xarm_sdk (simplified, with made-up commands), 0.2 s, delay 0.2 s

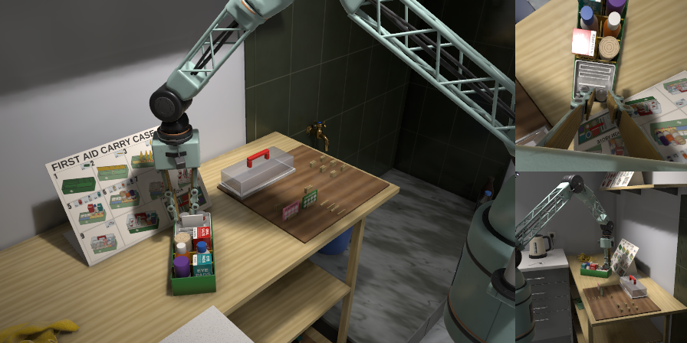R 757 481 99, 1 0 -100, 59 80 0, 32. Camera -123 1015 847, 62 -58 -52, -69 -73 0
arm.set_servo_cartesian([757.2, 481.3, 98.8, 179.9, 0.3, 143.6])
arm.set_gripper_position(155)

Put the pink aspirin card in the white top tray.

arm.set_servo_cartesian([756.9, 480.9, 112.3, 179.9, 0.3, 143.8])
arm.set_gripper_position(207)
